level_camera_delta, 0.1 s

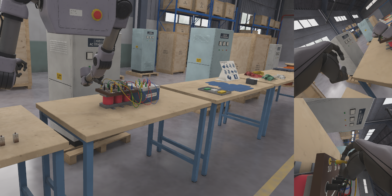R -318 386 1797, 67 65 37, -26 -26 93, 1, tips 14 34 109, 22 55 110, 5 45 62, -12 44 55, -28 40 51. L -735 269 1408, 12 80 59, -8 60 -80, 10, tips 15 -29 108, 22 -64 109, 5 -44 74, -11 -40 66, -27 -37 60. Base. Camera 552, 2 26 97, 100 -7 0

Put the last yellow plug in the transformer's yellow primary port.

R501502503500500500499t502506497i499494497m500500500r500500500l500500500 L500500500500500500499t500500500i500501500m500500500r500500500l499500500 B500500500
